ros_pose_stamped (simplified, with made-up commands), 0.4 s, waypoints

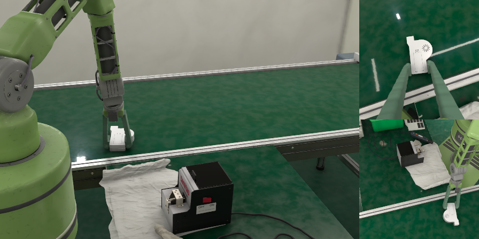R 602 228 26, 28 29 -91, 71 -70 -1, 59. Camera -367 -960 914, 66 59 -46, 67 -74 1
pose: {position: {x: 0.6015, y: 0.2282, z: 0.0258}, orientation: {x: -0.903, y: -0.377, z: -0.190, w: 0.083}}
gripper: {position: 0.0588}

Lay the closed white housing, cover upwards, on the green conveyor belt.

pose: {position: {x: 0.6015, y: 0.2284, z: 0.0248}, orientation: {x: -0.903, y: -0.376, z: -0.190, w: 0.084}}
gripper: {position: 0.0760}
